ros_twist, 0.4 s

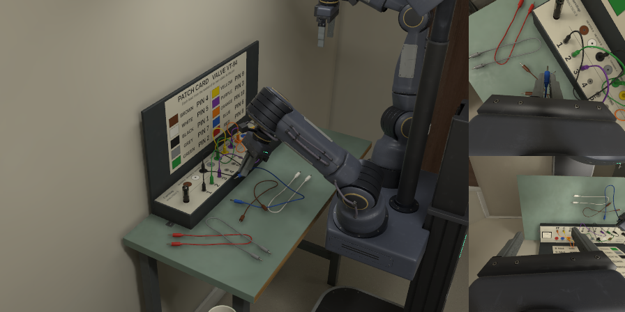R 393 -308 463, -1 0 -100, -10 100 0, 100. L 463 142 141, 30 37 -88, 80 -60 1, 10. Base. Camera -248 1397 1110, 43 -73 -53, -86 -51 0

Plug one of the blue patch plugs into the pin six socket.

right_twist: {linear: {x: 0.000, y: 0.000, z: 0.000}, angular: {x: 0.00, y: 0.00, z: 0.00}}
right_gripper: {position: 0.100}
left_twist: {linear: {x: 0.010, y: -0.085, z: 0.135}, angular: {x: -0.57, y: 0.26, z: 0.87}}
left_gripper: {position: 0.000}
cmd_vel: {linear: {x: 0.000, y: 0.000}, angular: {z: 0.000}}
